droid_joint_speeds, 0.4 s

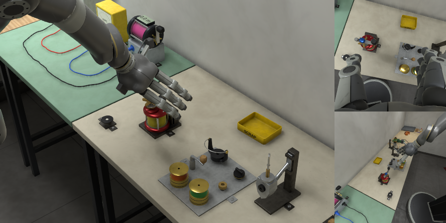R joints 90 42 60 130 74 -23 -15, 529 -285 253, 54 -15 -83, -19 -98 5, 152, tips 0 -92 176, 30 90 178, 0 90 178, -30 90 178. Torso joints 896. Camera -539 -1030 1159, 67 45 -60, 53 -85 -4

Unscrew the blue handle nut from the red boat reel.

[-0.12, 0.44, 0.34, -0.07, 0.15, -0.70, 0.45, 0.00, 0.000, 0.000, 0.000, 0.000, 0.000, 0.000, 0.000, 0.000, 0.000, 0.000, 0.000, 0.000, 0.001]
